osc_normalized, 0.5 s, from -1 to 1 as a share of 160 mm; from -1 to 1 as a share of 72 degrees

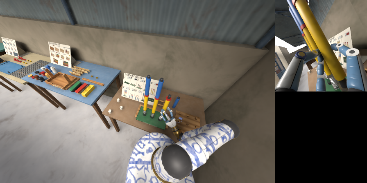R 423 -55 223, 74 54 39, 56 -19 -80, 18, tips 0 -8 145, 33 18 146, -5 2 144. Base. Camera 19 153 917, 66 2 -75, 2 -100 0

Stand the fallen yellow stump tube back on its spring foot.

[0.000, 0.000, -0.023, 0.000, 0.000, 0.000, 0.96, 0.000, 0.000, 0.000, 0.000, 0.000, 0.000, 0.000, 0.000, 0.000, 0.000, 0.000, 0.000]
